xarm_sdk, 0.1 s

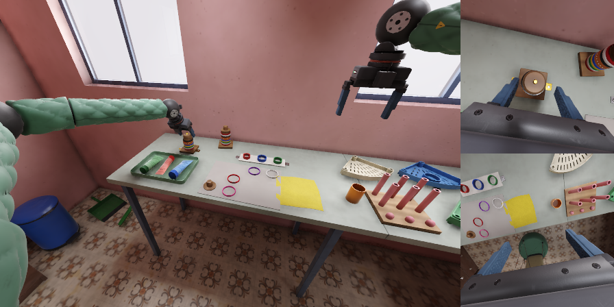R 711 -234 374, 0 0 -100, 0 -100 0, 110. L 921 477 115, 50 -2 -86, -4 -100 1, 72. Base. Camera 150 24 544, 81 21 -55, 25 -97 0
right.set_servo_cartesian([710.8, -234.3, 374.4, 179.9, 0.1, 0.0])
right.set_gripper_position(850)
left.set_servo_cartesian([921.3, 476.6, 114.7, 179.7, -30.3, -2.1])
left.set_gripper_position(559)
base.move(0.0, 0.0, 0.0)

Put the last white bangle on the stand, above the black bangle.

right.set_servo_cartesian([709.8, -234.7, 375.1, 179.9, 0.1, 0.0])
left.set_servo_cartesian([900.9, 419.8, 128.3, 180.1, -30.1, -4.0])
base.move(-0.1, 0.0, 0.0)
